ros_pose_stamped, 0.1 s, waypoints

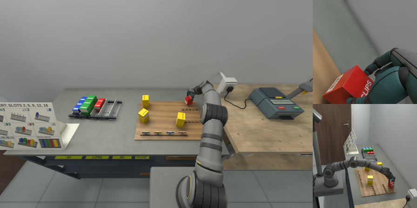R 677 -114 77, 0 0 -100, 95 30 0, 24, tips 13 13 104, 13 64 105, 6 37 54. Base. Head 0 46. Camera 21 158 682, 70 0 -72, 0 -100 0
pose: {position: {x: 0.6768, y: -0.1141, z: 0.0771}, orientation: {x: 0.591, y: 0.807, z: 0.001, w: 0.001}}
gripper: {position: 0.0245}
thumb: {thumb_x: 0.0129, thumb_y: 0.0132, thumb_z: 0.1043}
index: {index_x: 0.0134, index_y: 0.0639, index_z: 0.1053}
middle: {middle_x: 0.0056, middle_y: 0.0366, middle_z: 0.0540}
base: {forward: 0.0000, left: 0.0000, turn_left: 0.000}
head: {pan: 0.000, tilt: 0.801}

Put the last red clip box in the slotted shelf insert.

pose: {position: {x: 0.6698, y: -0.1118, z: 0.1310}, orientation: {x: 0.594, y: 0.804, z: 0.004, w: -0.001}}
gripper: {position: 0.0101}
thumb: {thumb_x: 0.0138, thumb_y: 0.0293, thumb_z: 0.1015}
index: {index_x: 0.0148, index_y: 0.0474, index_z: 0.1021}
middle: {middle_x: 0.0056, middle_y: 0.0366, middle_z: 0.0532}
base: {forward: -0.0001, left: -0.0005, turn_left: 0.000}
head: {pan: -0.013, tilt: 0.796}
